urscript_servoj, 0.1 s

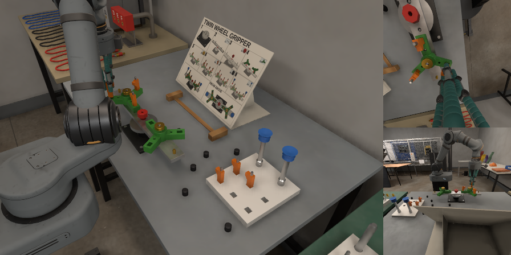R joints -13 -54 26 92 -20 73 108, 361 387 993, 0 1 -100, -87 -49 -1, 15. Torso joints 744. Base. Camera 108 -520 1523, 43 65 -63, 83 -56 0
servoj([-0.2267, -0.9463, 0.4516, 1.5990, -0.3571, 1.2774, 1.8774])
rq_move(226)
set_torso([0.744])
set_base([0.000, 0.000, 0.0000])

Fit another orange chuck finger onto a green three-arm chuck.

servoj([-0.2207, -0.9538, 0.4573, 1.6114, -0.3491, 1.2563, 1.8859])
rq_move(241)
